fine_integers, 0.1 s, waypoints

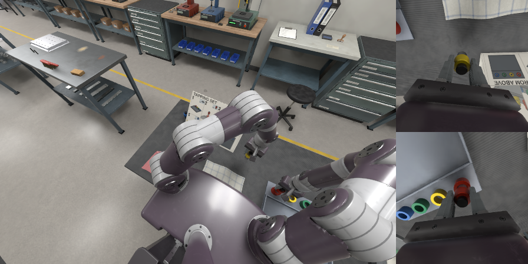R 331 -290 81, 0 0 -100, 22 98 0, 36. L 399 -66 151, -1 1 -100, 20 98 1, 36. Base. Camera 3 33 848, 46 28 -85, 51 -86 0
33069,-29026,8070,-3395,-31182,2,3566,39902,-6586,15141,-3175,-31183,-143,3559,0,0,0

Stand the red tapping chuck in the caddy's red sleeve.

33053,-28942,7674,-3405,-31214,33,2439,39893,-6578,15238,-3112,-31159,-100,2389,-19,-12,0
